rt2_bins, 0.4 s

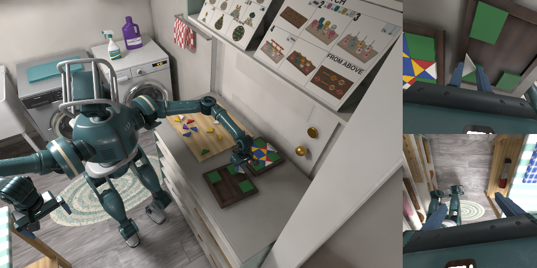R 307 -370 313, 0 0 -100, 0 -100 0, 110. L 528 421 64, -2 1 -100, -29 -96 0, 29. Base. Camera 912 -261 1099, -49 50 -72, 71 70 0

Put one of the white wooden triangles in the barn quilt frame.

0 128 128 128 128 128 128 0 147 123 122 127 129 119 193 128 128 128
